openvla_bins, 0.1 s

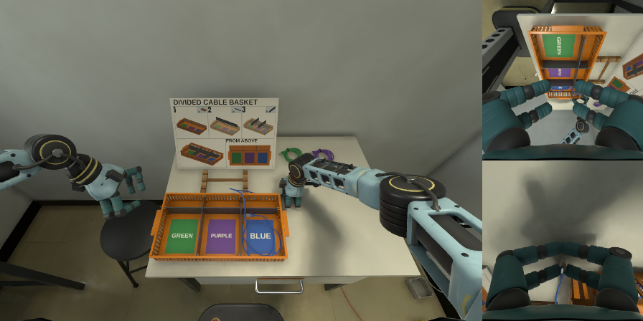R 187 146 835, -2 58 81, 1 81 -58, 0, tips 19 -6 107, 19 6 106, -19 10 106, -19 -10 107. L -272 105 562, 42 56 71, 0 -79 61, 27, tips 19 22 109, 19 -22 109, -19 -22 109, -19 22 109. Base. Head 0 52. Camera 1514, 0 -62 -79

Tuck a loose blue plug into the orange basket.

130 125 124 134 127 131 0 128 128 128 128 128 128 128 128 128 128 128 128 128 128 128 128 128 128 62 128 128 128 128 128 128 128 128 128 128 128 128 128 128 128 128 128
